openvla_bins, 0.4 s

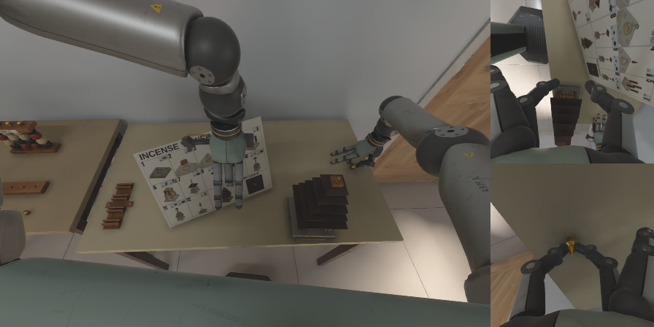R 467 2 859, -5 56 83, -97 -22 9, 7, tips 0 -14 145, 23 96 135, 0 10 146, -23 95 135. L -36 17 520, 0 57 82, 2 -82 57, 39, tips 0 30 145, 23 -102 129, 0 -27 146, -23 -98 133. Base. Camera 741, 0 -57 -82

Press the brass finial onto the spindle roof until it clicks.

128 116 110 128 128 128 0 128 128 128 128 125 130 128 128 128 128 123 131 128 128 128 128 128 128 80 128 128 128 128 128 128 128 128 128 128 128 128 128 128 128
